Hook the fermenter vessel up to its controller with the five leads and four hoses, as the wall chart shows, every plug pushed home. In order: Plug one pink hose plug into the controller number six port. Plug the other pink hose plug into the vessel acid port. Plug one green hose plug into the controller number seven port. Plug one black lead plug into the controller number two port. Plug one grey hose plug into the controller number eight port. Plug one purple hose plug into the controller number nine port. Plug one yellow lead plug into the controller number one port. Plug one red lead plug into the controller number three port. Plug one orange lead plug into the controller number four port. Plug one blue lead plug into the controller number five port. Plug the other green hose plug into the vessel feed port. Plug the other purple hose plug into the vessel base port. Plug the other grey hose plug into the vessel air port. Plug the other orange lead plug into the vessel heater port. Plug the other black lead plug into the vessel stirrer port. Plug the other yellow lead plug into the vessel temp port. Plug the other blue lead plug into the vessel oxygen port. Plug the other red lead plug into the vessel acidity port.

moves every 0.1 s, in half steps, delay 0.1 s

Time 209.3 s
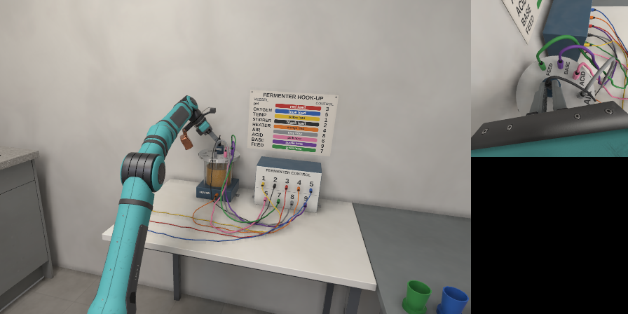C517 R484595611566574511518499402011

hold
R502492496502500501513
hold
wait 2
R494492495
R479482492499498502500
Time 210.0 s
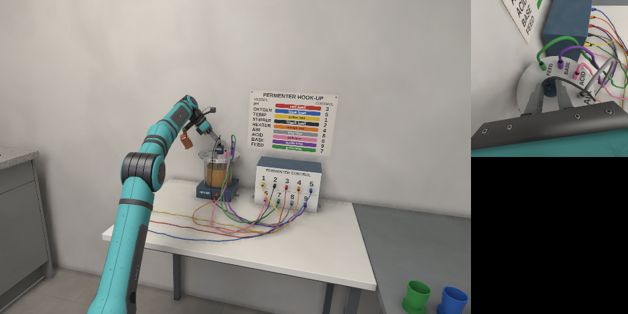C517 R484594611566574512518500402024

R457478484498498508500
R430480471498498519500
R413494459499498530500
R407512449501500540500
R412530447500500547500
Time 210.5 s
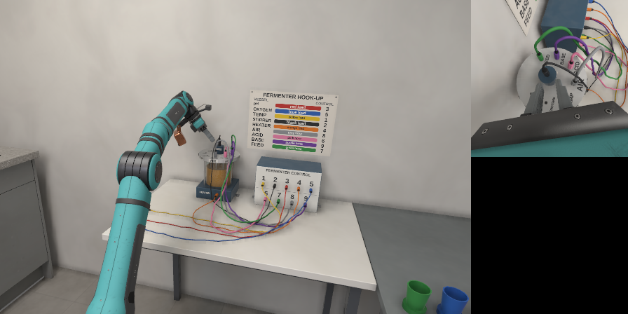C517 R474592608560579512519501402024

R418542444501502549500
R423550443500502551500
R425552443500504551500
R428552442498504550500
R428552442498504550500
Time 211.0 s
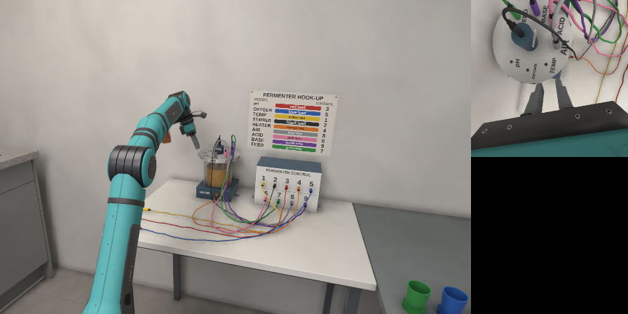C517 R457600597532594512516507402024

R429552440498506550500
R432552439498506550500
R432552439498508550500
R433552440497508549500
R433552440497508549500
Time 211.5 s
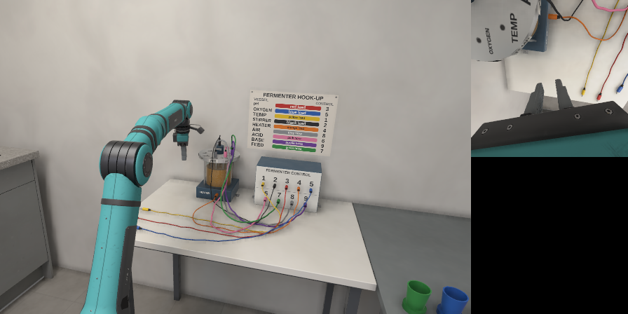C517 R443611586499599511510511401024

R435550441497508549500
R435550441497510549500
R434548442497510549500
R436548443497512549500
R436548443497512549500
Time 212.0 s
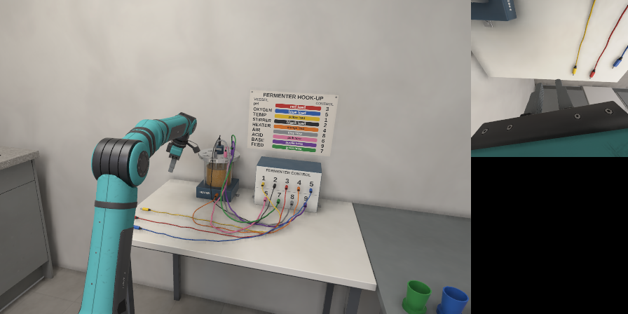C517 R429622575467594510500510401024

R436548443497512547500
R435548445497512547500
R437552446496514547500
R439558447496516547500
R442570450496516542500
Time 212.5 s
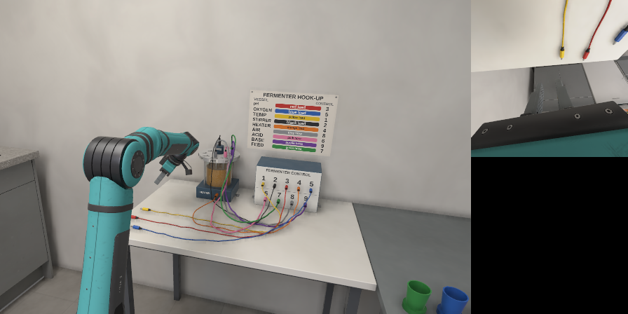C517 R416632564439578512489506401024

R450582456496514536500
R463580467497510525500
R478568481499506515500
R490546489
R496524494
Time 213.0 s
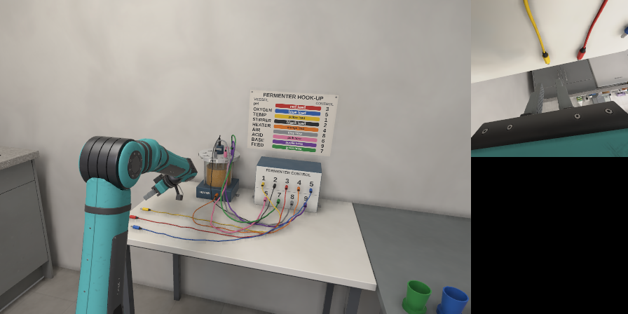C517 R406648556424562516479500402024

hold
R499500497
hold
hold
R501512498
R501526498
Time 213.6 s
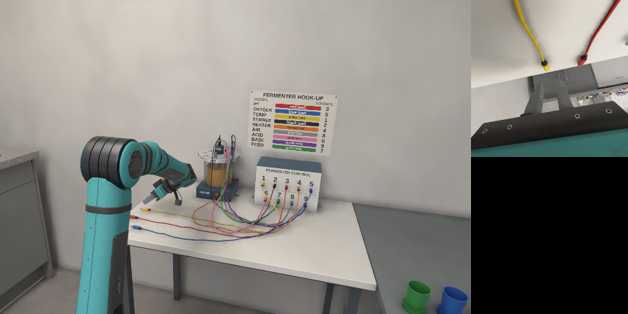C517 R406651556423561517479500402024

R500540500
R500546500
R498542499
R499534497
hold
